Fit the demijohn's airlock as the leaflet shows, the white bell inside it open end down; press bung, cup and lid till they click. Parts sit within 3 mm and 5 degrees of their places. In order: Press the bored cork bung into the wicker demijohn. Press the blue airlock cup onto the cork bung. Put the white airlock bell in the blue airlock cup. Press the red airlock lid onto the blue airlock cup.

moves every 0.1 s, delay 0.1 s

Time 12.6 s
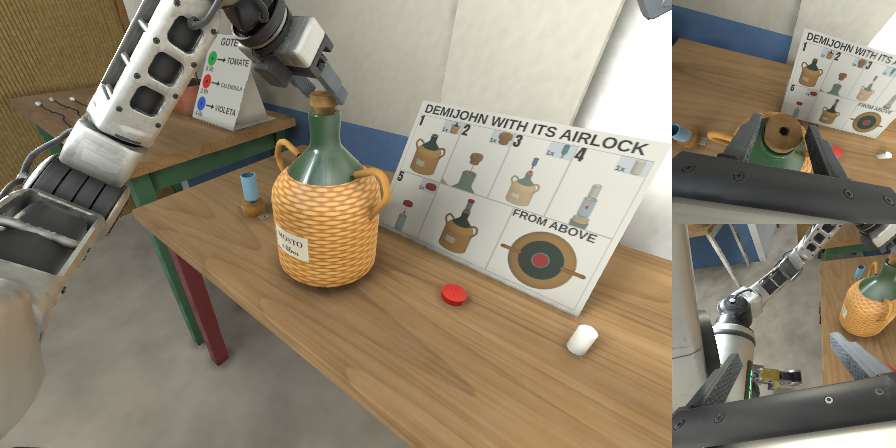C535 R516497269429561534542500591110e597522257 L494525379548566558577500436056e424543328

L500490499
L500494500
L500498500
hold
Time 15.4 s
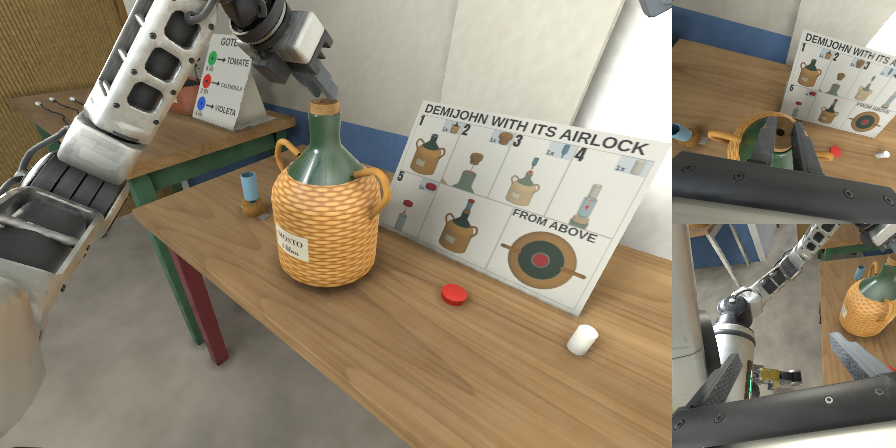C535 R516497269428561534542500591110e597522257 L494524378548566558577500436020e424542328

L493491496
L483483493500499499540
L469485502501496499540
L459493515501494499522
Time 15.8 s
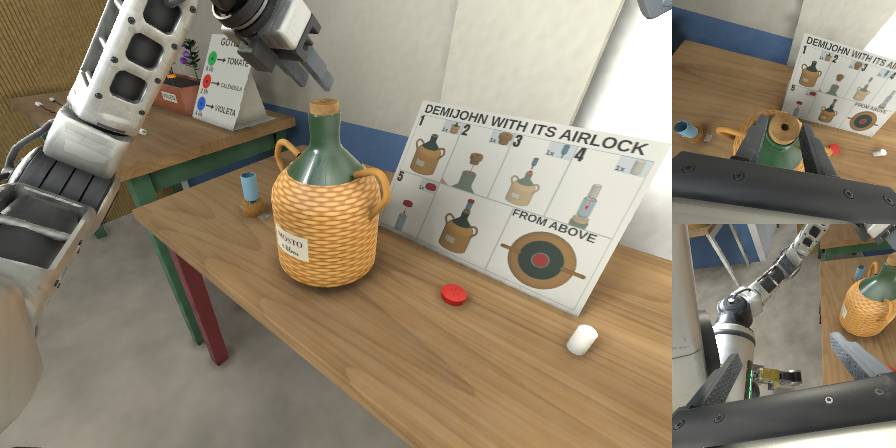C535 R516497269428561534542500591110e597522257 L489520376547566559578500437055e422540328

L456502524501494499500
L457508527502494499500e478506487
L459514529502493499500
L461520529502494499500
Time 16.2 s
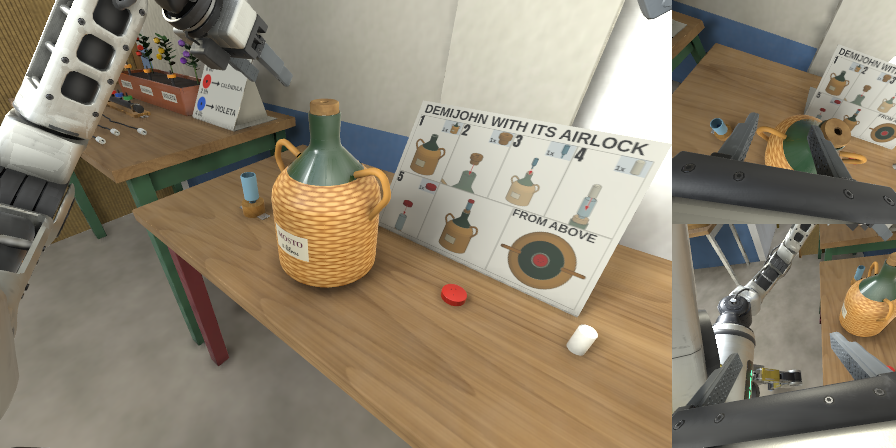C535 R516497269428561534542500591110e597522257 L470521387543564564583500445062e412541322

L464524528502495499500
L466528527501495500500
L470533526501496500500
L473536524502496499500
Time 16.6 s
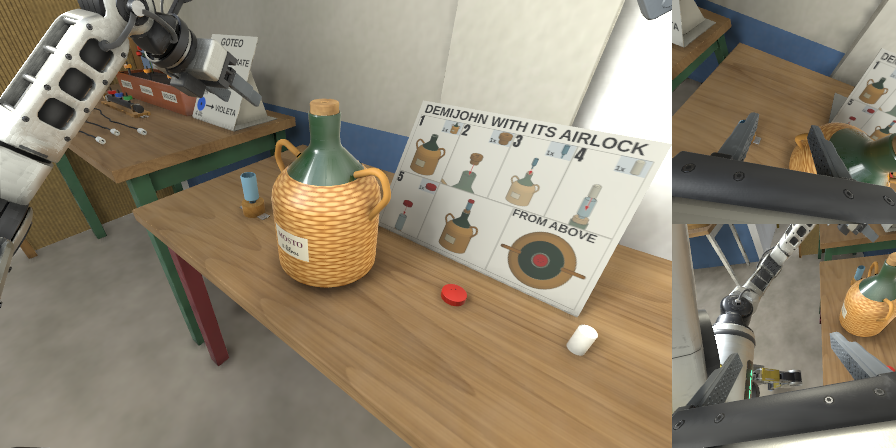C535 R516497269428561534542500591110e597522257 L454533400538562569587500452062e403544316

L476540522
L480542519501498500500
L483545517
L487547514501500499500
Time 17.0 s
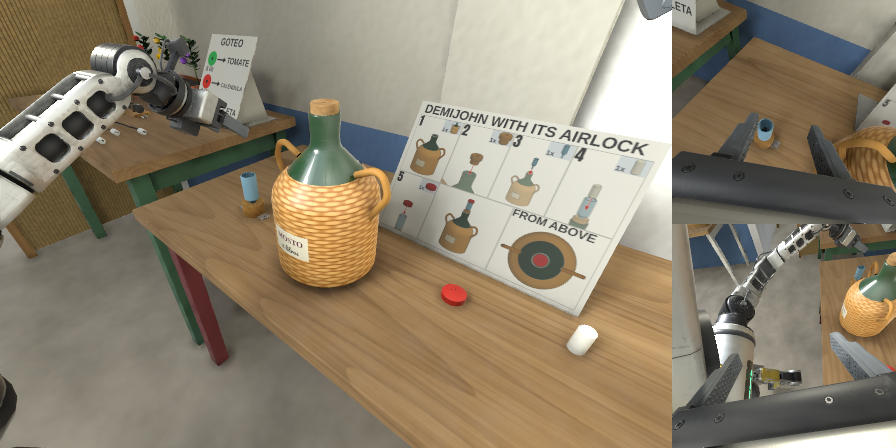C535 R516497269428561534542500591110e597522257 L444551409536561571589500455062e398546310

L490547511
L493545509
L497537506500501500500
L499527503e504513499
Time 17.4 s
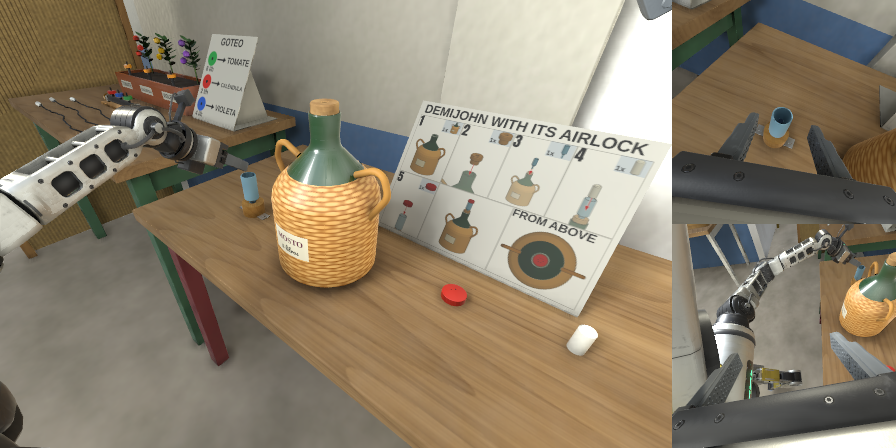C535 R516497269428561534542500591110e597522257 L440571414537560571589500454062e397551307

L499513501
hold
L500500500
hold
L501501501500500500492
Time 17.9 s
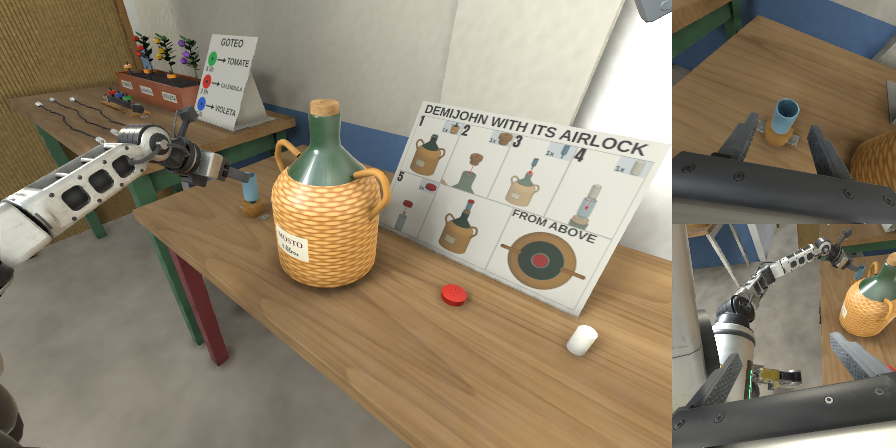C535 R516498269428561534542500591110e597522257 L440576414537560571589500454062e398554307

L504507506
L507515512
L510519515
L510520516
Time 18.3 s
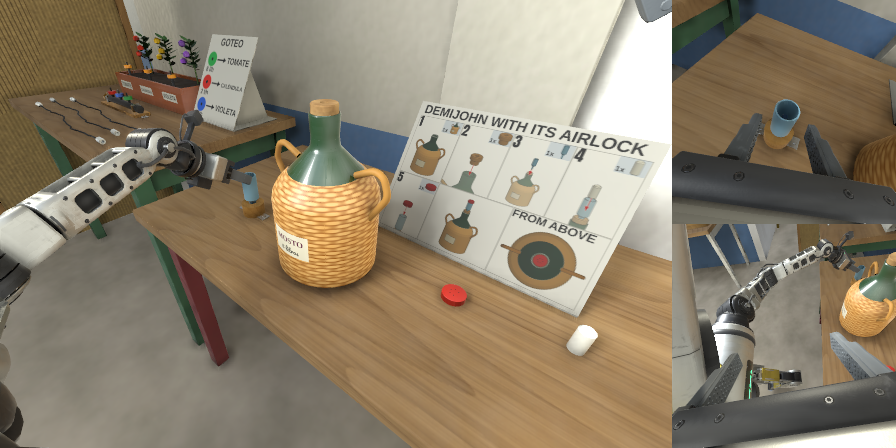C535 R516498269429561534542500591110e597522257 L441580417537560571589500454054e401557309

L510521516
L509519515
L507515512
L504511508
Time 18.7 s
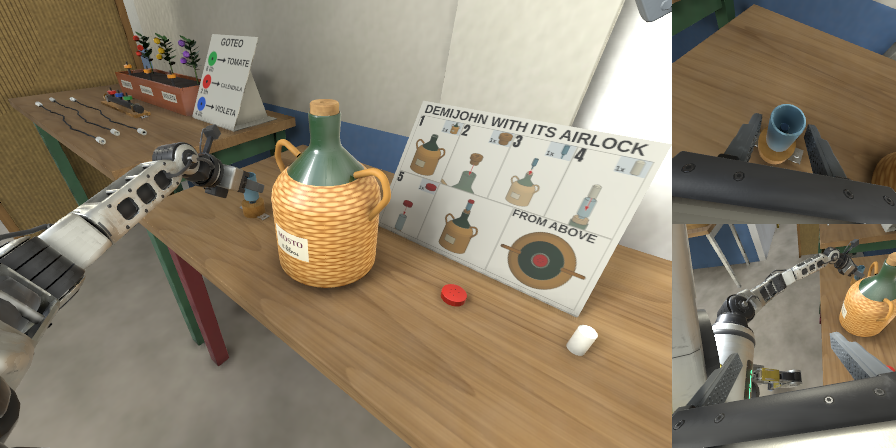C535 R516498269429561534542500591110e597522257 L446588424538560571589500454054e411562315

L502507504
hold
hold
L500500500500501500460
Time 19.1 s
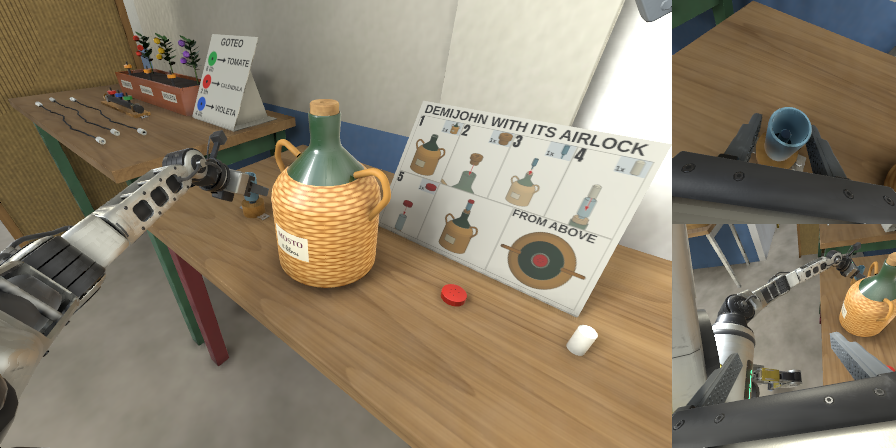C535 R516498269429561534542500591110e597522257 L447592427537559571589500454054e414563316

L500500500500501500460
L500500500500500500460
L500500500500500500490
L500500500500500500490
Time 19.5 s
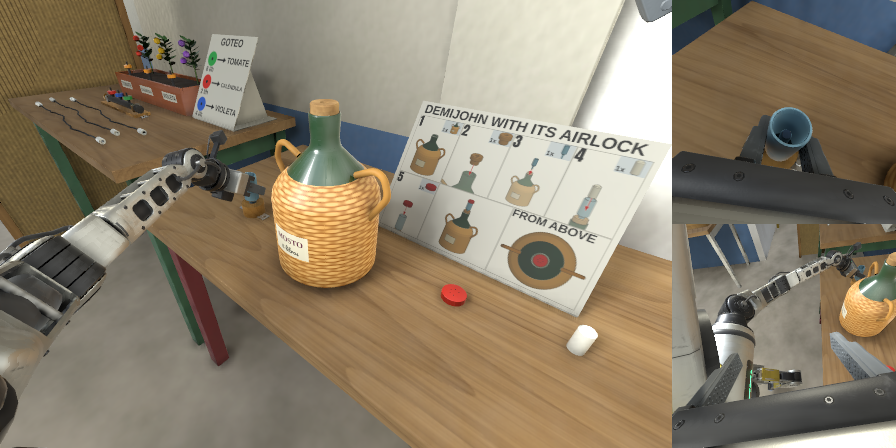C535 R516498269428561534542500591110e597522257 L447592427538559571588500453034e414563316

L500500500500500500490
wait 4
L500489500
L500477500
L499471500
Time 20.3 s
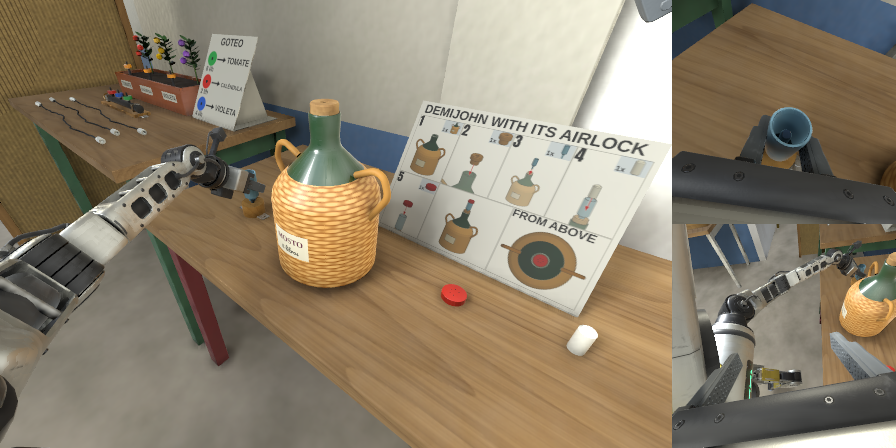C535 R516498269428561533542500591110e597522257 L447588426538559571588500453034e414563317

L500469499
L500462495500502500500
L499455490499504500500
L499453485499506501500
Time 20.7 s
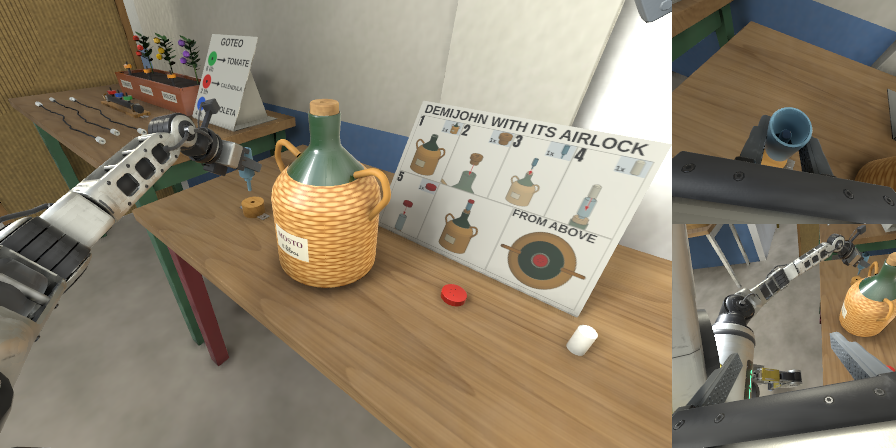C535 R516498269428561533542500591110e597522257 L447573425539560570587500451034e411557318

L500454480499508501500
L502456474498509501500
L504458470498509501500
L507460468499509500500
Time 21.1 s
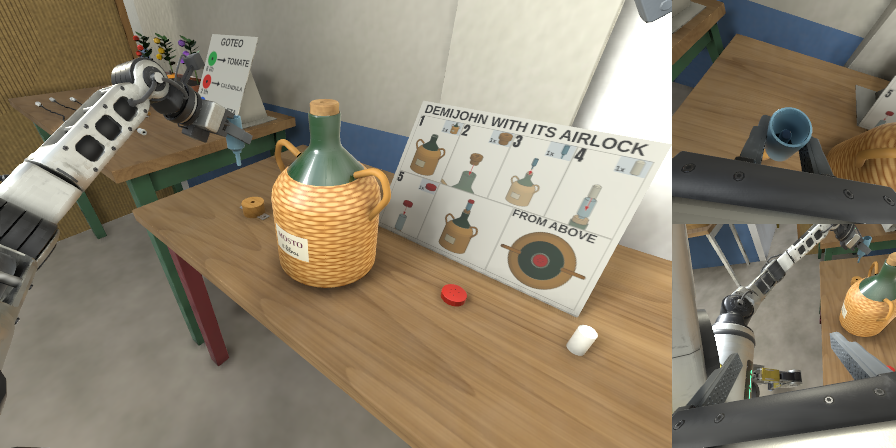C535 R516498269428561533542500591110e597522257 L447553415546562564581500441034e406550317

L509462466499509500500
L512465464498507501500
L515467462499506501500e494493496
L518469462499505500500e495495496
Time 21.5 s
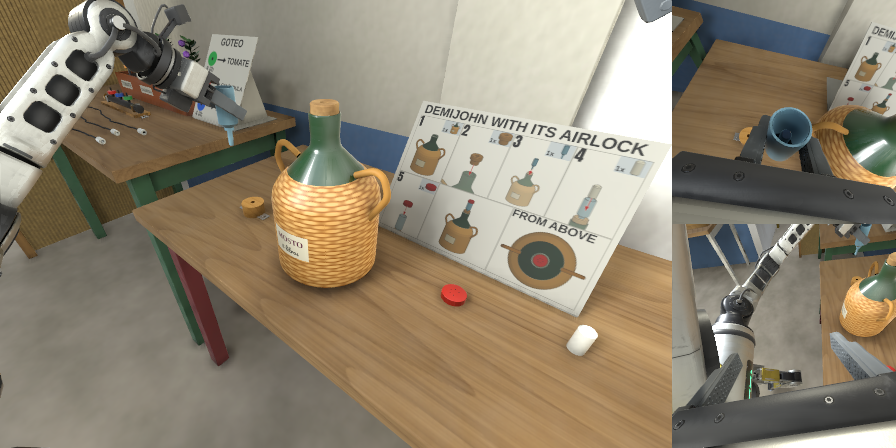C535 R516498269428561533542500591110e597522257 L452536399552563557574501433034e401544314

L520471462499504499500
L522472462
R500500500 L524474462501501499500
L527477463501500499500
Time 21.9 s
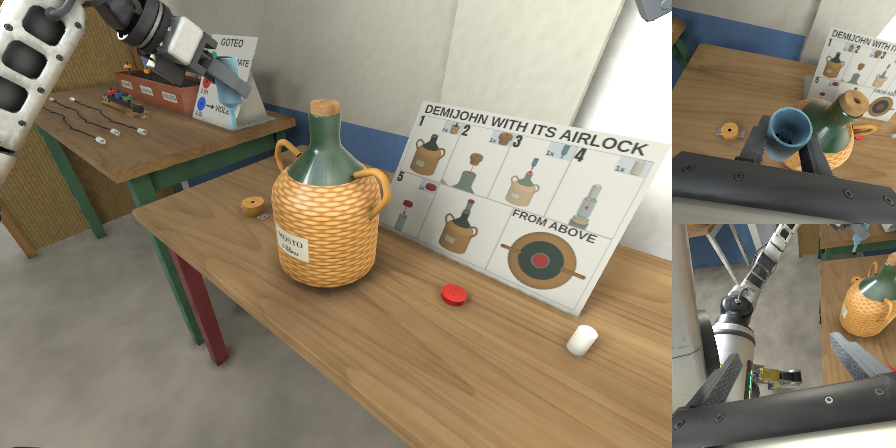C535 R516497269428561533542500591110e597522257 L461523382554563555571500430034e399541313

L528478464501498499500
L529479466501496498500
L527482468501495498500
L522486475501496499500
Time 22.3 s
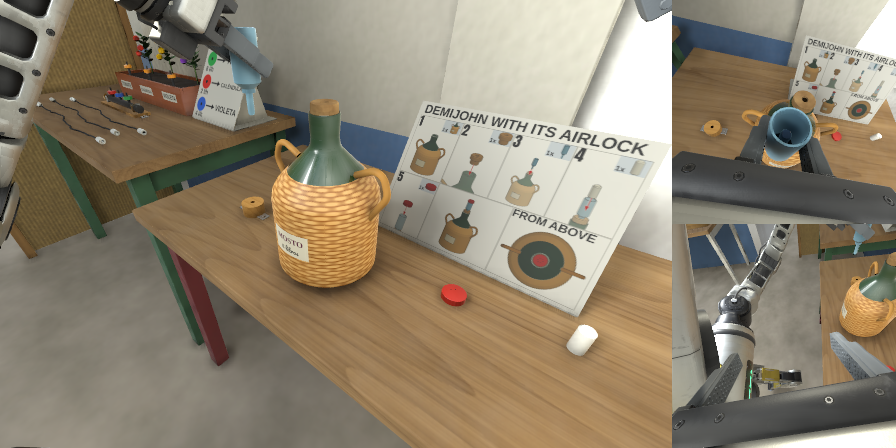C535 R516497270429561533542500591110e597522257 L473514366553561559574500433034e403538316

L516490483501497499500
L508495491501498499500
L502499497
hold
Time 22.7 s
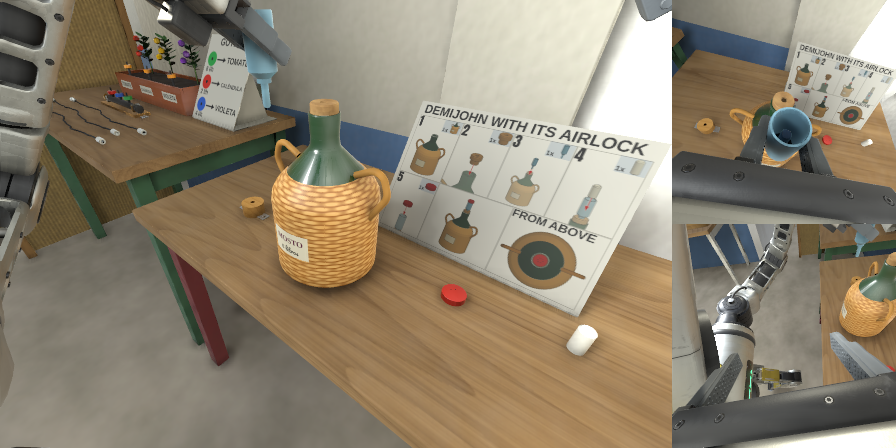C535 R516497269429561534542500591110e597522257 L478510360551559562577500436034e409536321

hold
L509500510
L517500521
L523501528
L525500530500500500500
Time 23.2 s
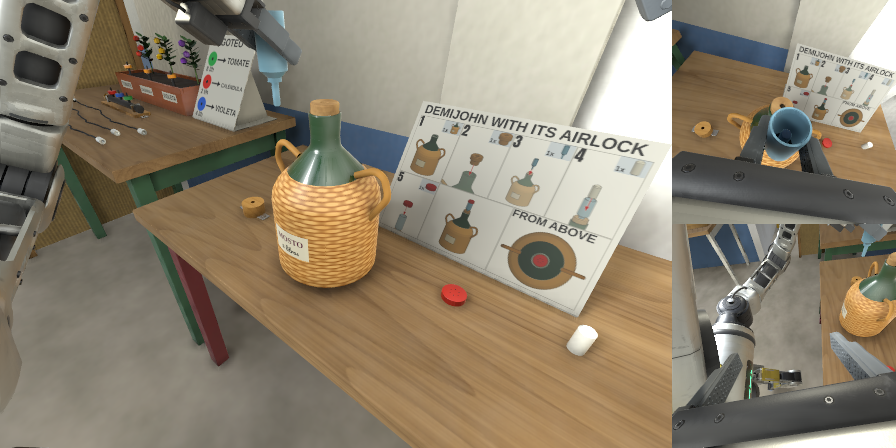C535 R516497269429561534542500591110e597522257 L482510364551560562577500436034e413536323

L526499531
L524500529
L518502522
L511503514
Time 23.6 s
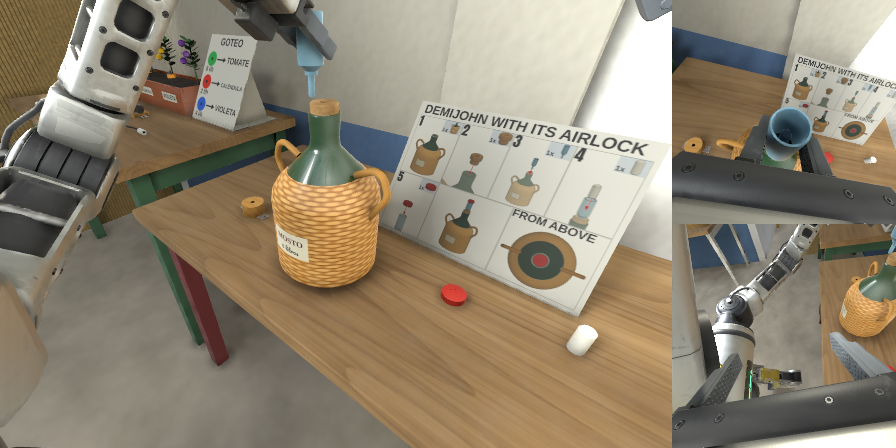C535 R516497269429561534542500591110e597522257 L493510378551560561577500436034e425535329

L505506506
L501510501
L500512500
L500511500
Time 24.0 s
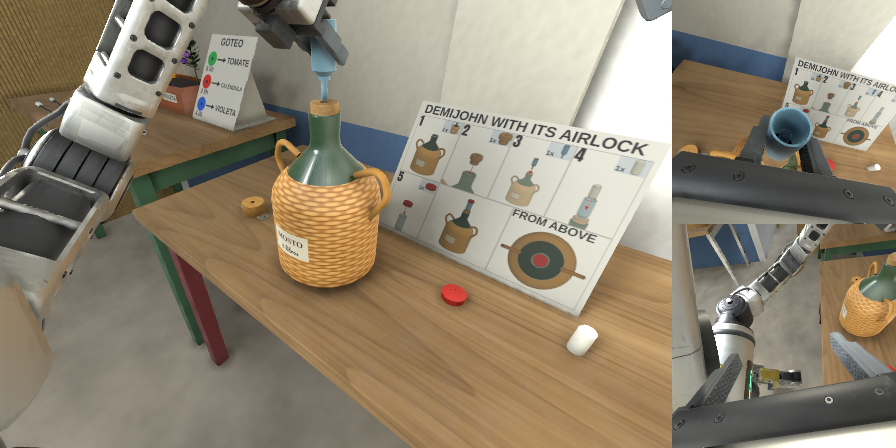C535 R516497269429561534542500591110e597522257 L496513381551560562577500436034e427537329

L500507500
hold
hold
hold
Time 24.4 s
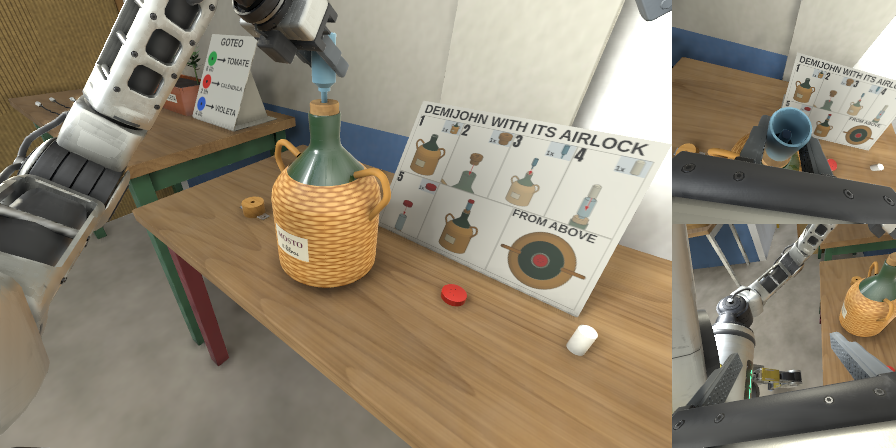C535 R516497269428561534542500591110e597522257 L496517381551560562577500436034e425539329

L500505500
L500511500
L500513500
L500512501
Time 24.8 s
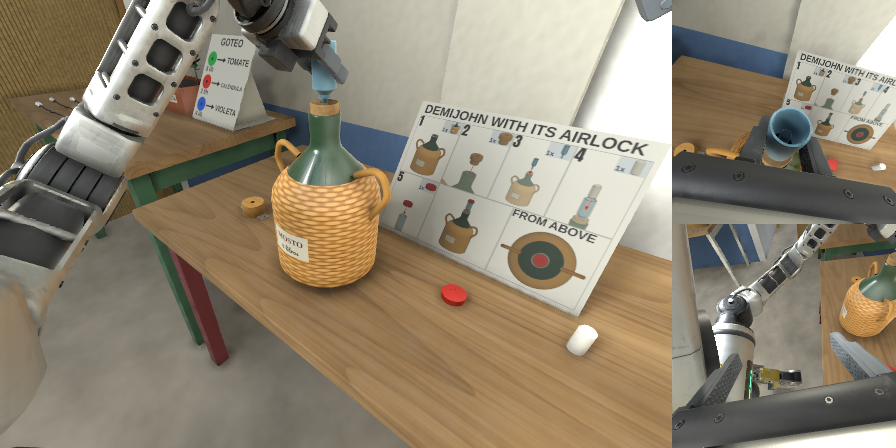C535 R516497269428561534542500591110e597522257 L496520381551560562577500436034e424540328

L501510501
L501514502
L502515503
hold
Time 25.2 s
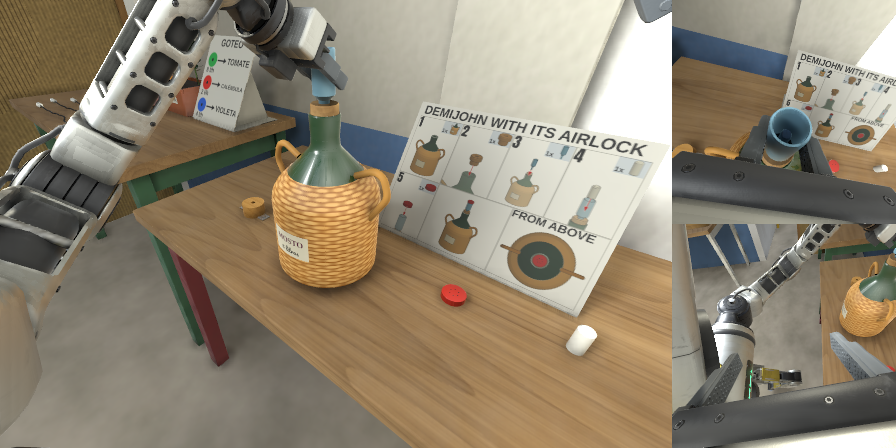C535 R516498269428561534542500591110e597522257 L496521382552558563577500436034e422542328

hold
L502507502
L501502502498500501524
L501501501
hold
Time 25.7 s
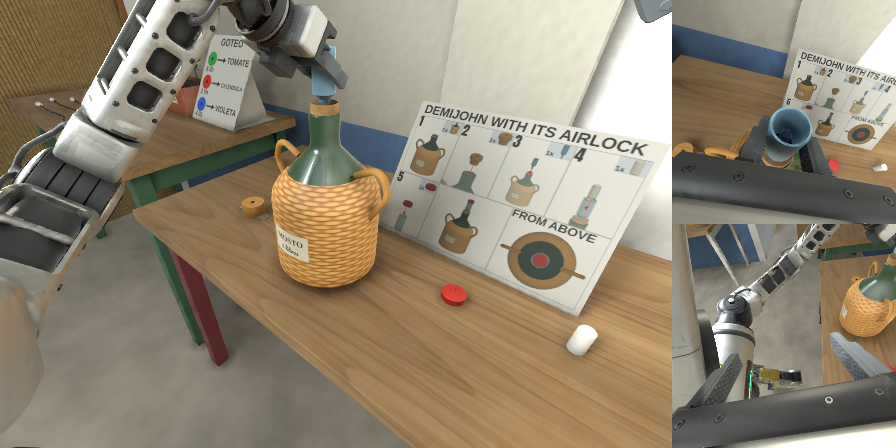C535 R516498270428561534542500591110e597522257 L496521381552559562577500436034e423541328

L500499500
hold
hold
hold
L493492492
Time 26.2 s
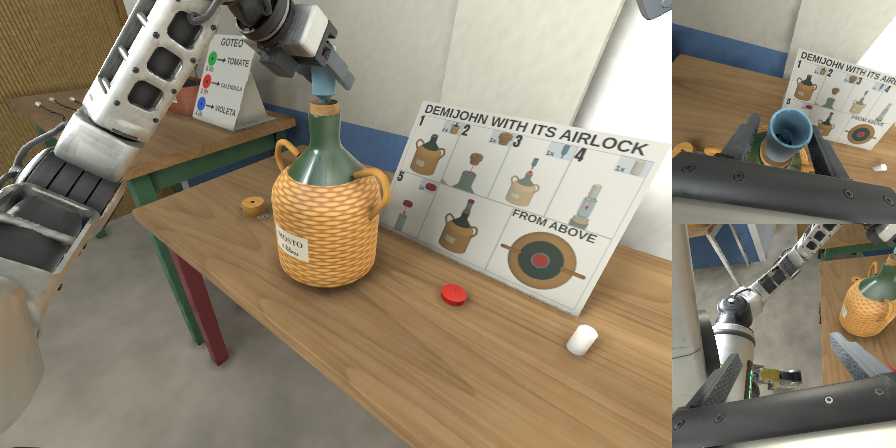C535 R516497269429561534542500591110e597522257 L496521382552559562577500436058e423541328

L488486483
L490484472500502501500
L497489464499504501492
L511500460499506501500
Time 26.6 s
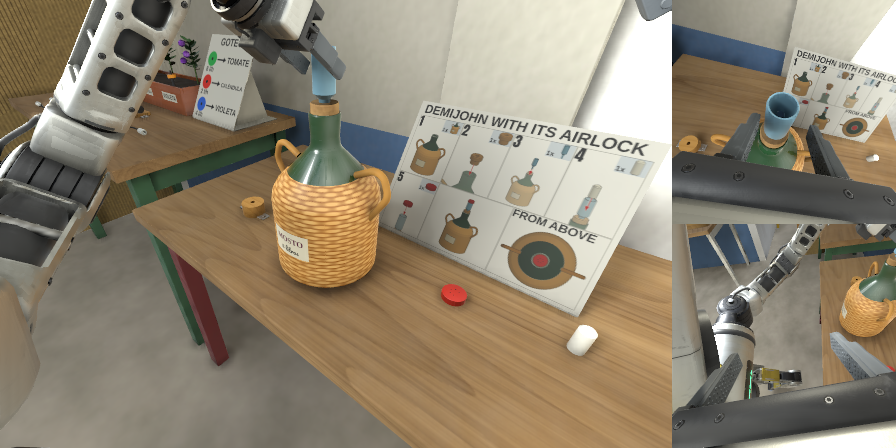C535 R516497269428561533542500591110e597522257 L493515372552560561576500435058e421539327

L526513461498507502500
L535521465498508502500
L538524469499507501500
L539526472499507501500
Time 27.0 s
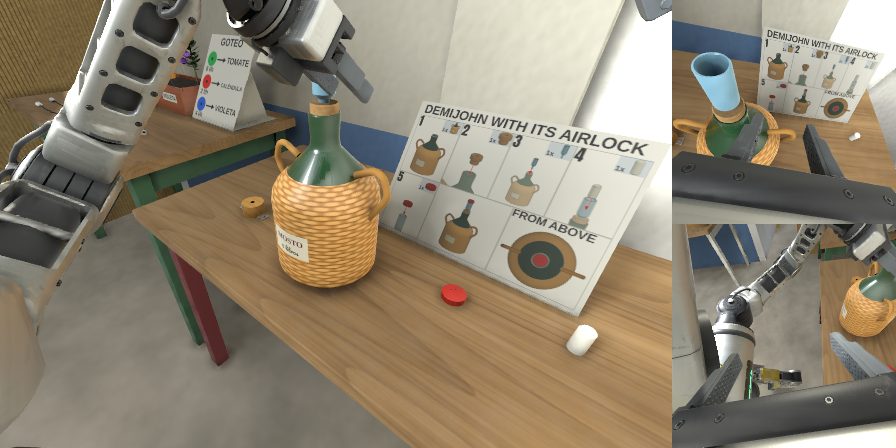C535 R516497269428561533542500591110e597522257 L504521356557562554568501427050e423540328

L540527474499507501500
L539528476499506501500
L539529478499506501500
L540529479499506500500
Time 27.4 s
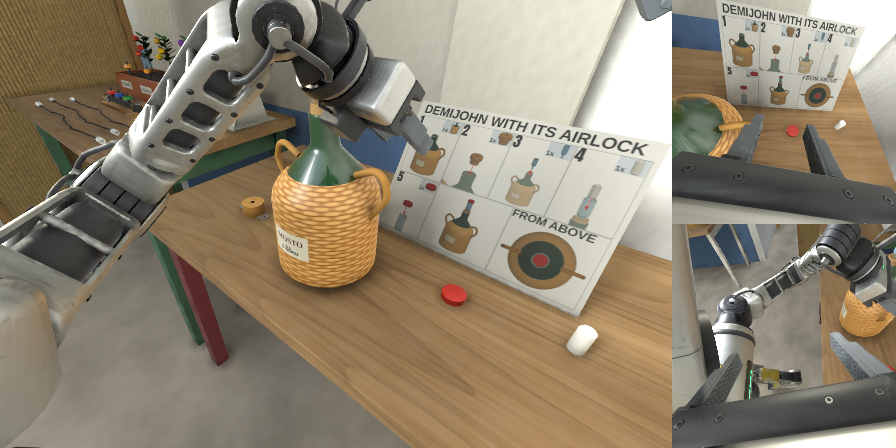C535 R516497269429561534542500591110e597522257 L522533345561564548561501421050e434545331

L540530480500506500500
L539531481500506500500
L539531482500506500500
L539531482500506500500
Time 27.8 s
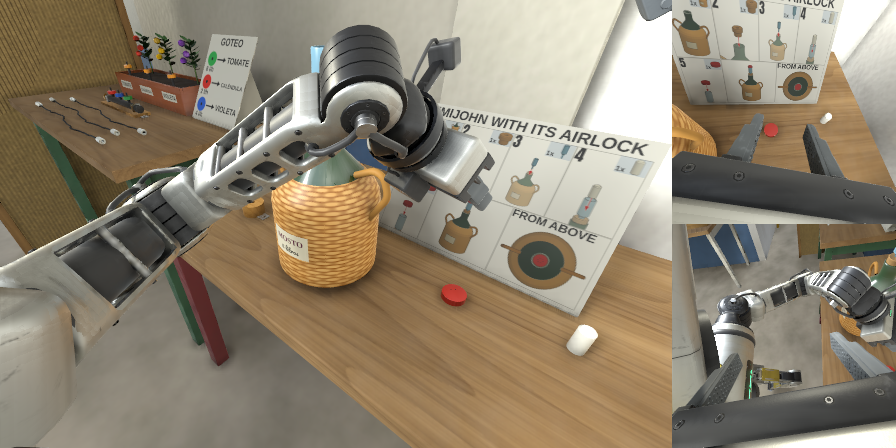C535 R516497269429561534542500591110e597522257 L540547336565564541554500416050e446551331

L539531483500505500500
L539532484500505500500
L539533484500505499500
L538533485500505499500
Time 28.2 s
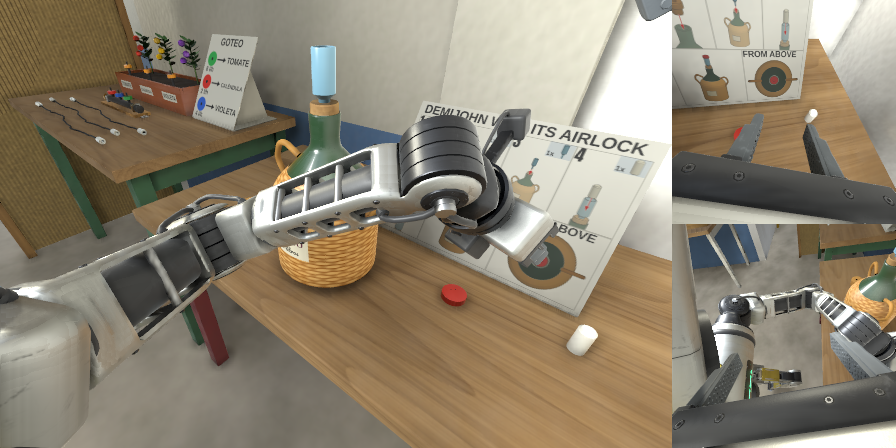C535 R516497269429561534542500591110e597522257 L557561328567564536547501412050e458559329

L538533486500505499500
L537533486500505499500
L534531487500505499500
L527525490501504499500
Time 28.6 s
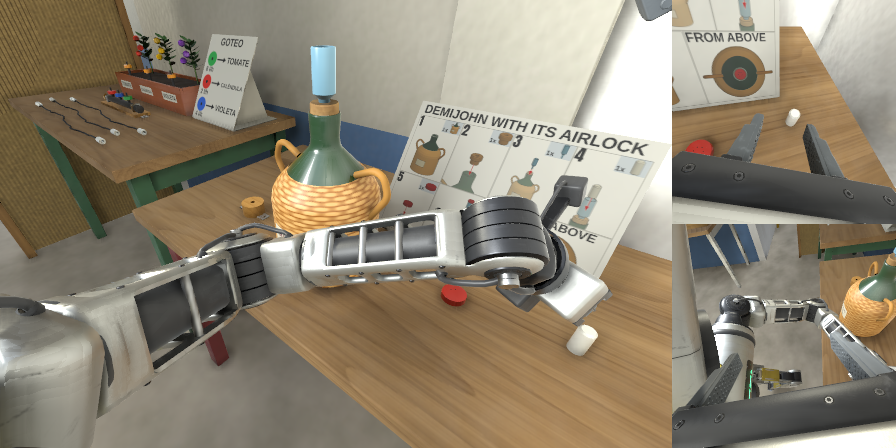C535 R516497269429561534542500591110e597522257 L574576322571564531540500408050e469566323

L519518494
L510509497500501499500
hold
hold
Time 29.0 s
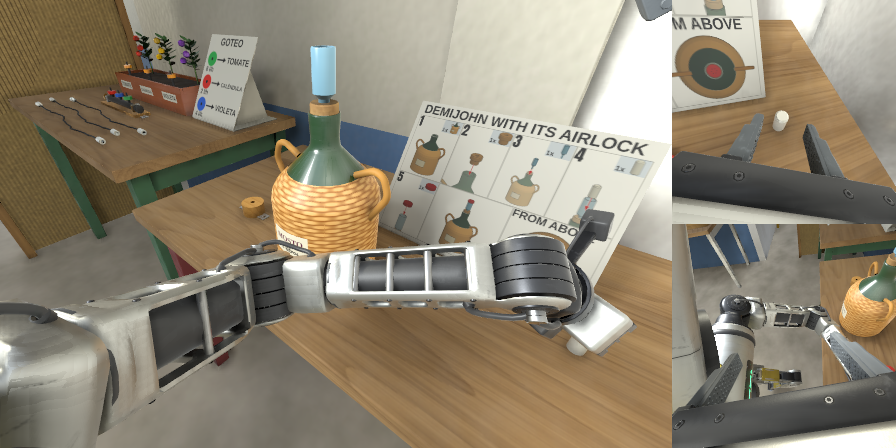C535 R516497269429561534542500591110e597522257 L581583319572563529537500407050e475569320

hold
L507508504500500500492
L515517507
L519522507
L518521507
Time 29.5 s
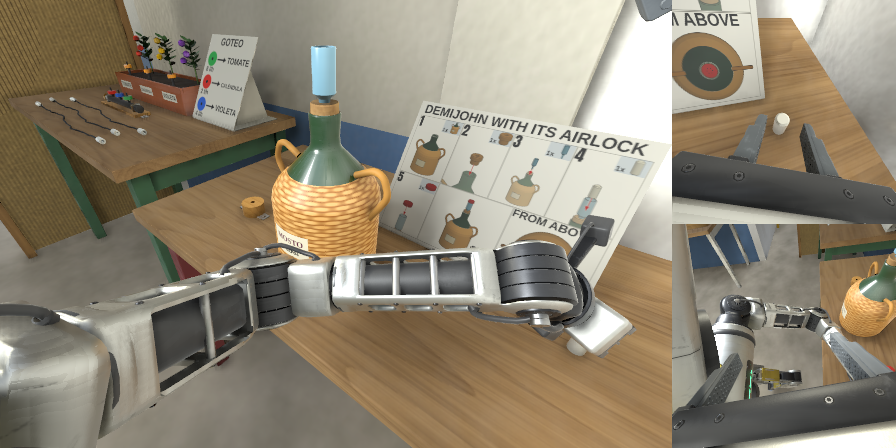C535 R516497269429561534542500591110e597522257 L585586321572563529537500407042e476570318

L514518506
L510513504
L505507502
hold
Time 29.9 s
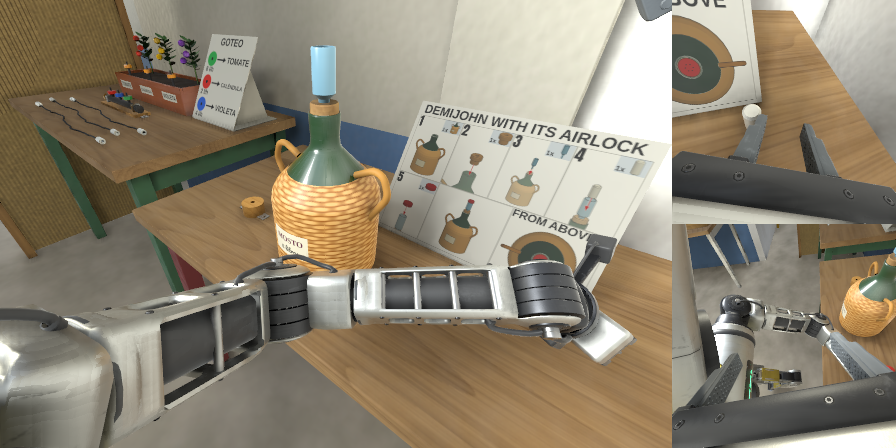C535 R516497269429561534542500591110e597522257 L591594323572563529537500407042e481571315

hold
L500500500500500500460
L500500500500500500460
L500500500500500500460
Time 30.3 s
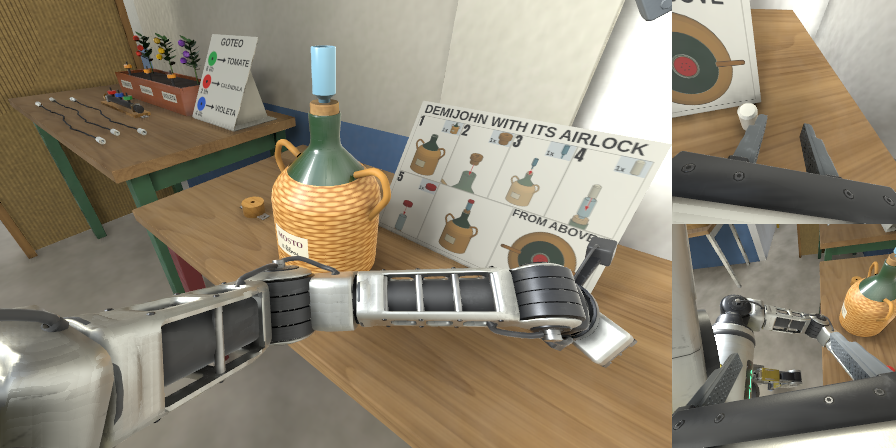C535 R516497269429561534542500591110e597522257 L592595323573562529537500407041e481572315

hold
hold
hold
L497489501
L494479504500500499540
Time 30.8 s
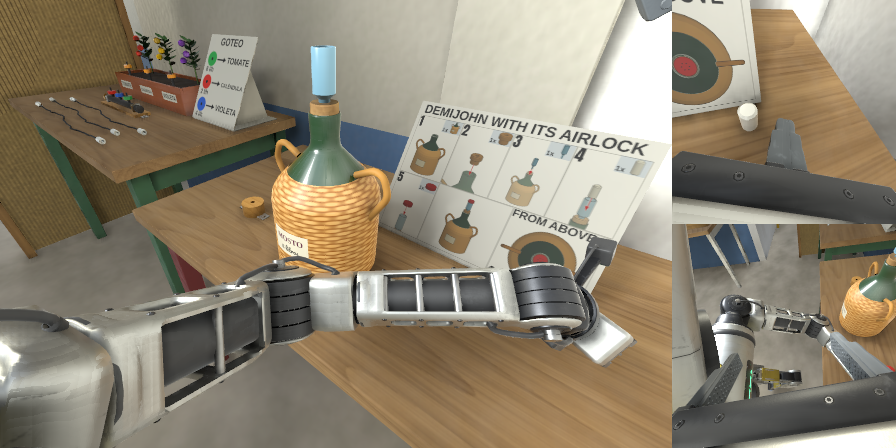C535 R516497269428561534542500591110e597522257 L592595323573562529537500407000e481572315

L491480513500500499540
L489488522500500500538
L491495522
L495502518500500500496
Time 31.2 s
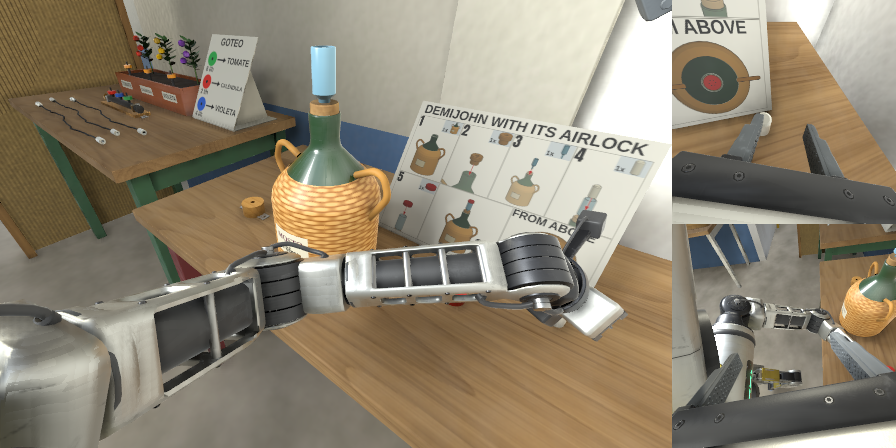C535 R516497269428561534542500591110e597522257 L588587329573562529537500407050e477568319

L503510513
L510516510500500500496
L511517505
L509514503
